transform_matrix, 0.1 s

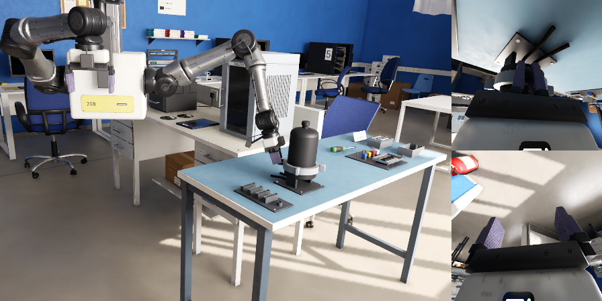R 590 31 418, 0 0 -100, 0 100 0, 94. L 274 692 93, 18 30 -93, -86 51 0, 11. Base. Camera 1657 226 575, -94 17 -30, 16 99 5
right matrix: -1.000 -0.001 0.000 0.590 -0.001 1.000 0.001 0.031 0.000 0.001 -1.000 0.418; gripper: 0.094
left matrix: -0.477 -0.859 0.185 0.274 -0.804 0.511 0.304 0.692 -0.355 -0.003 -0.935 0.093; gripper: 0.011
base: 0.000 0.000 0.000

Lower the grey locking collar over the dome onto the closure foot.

right matrix: -1.000 -0.001 0.000 0.590 -0.001 1.000 0.000 0.031 0.000 0.000 -1.000 0.418
left matrix: -0.716 -0.646 0.265 0.250 -0.605 0.763 0.227 0.714 -0.349 0.002 -0.937 0.092; gripper: 0.000
